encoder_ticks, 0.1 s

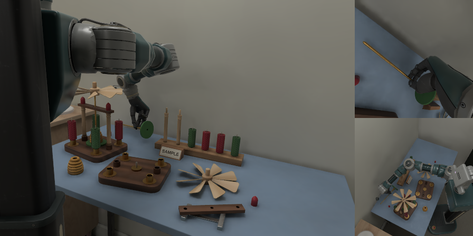R joints 85 27 -110 62 81 -83 76, 605 -206 858, -51 6 -86, 61 -68 -41, 0, tips 15 39 124, 24 54 126, 6 54 125, -9 41 57, -21 40 52. Torso joints 722. Base. Camera -573 -243 1248, 95 -12 -28, -11 -99 6
3018,2360,798,2751,2964,1102,2912,0,15,39,124,24,54,126,6,54,125,-9,41,57,-21,40,52,722,0,0,2048

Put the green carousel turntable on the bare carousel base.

3064,2432,816,2880,2936,1119,2936,0,17,54,118,22,46,122,5,48,122,-10,42,56,-21,40,52,722,0,0,2048
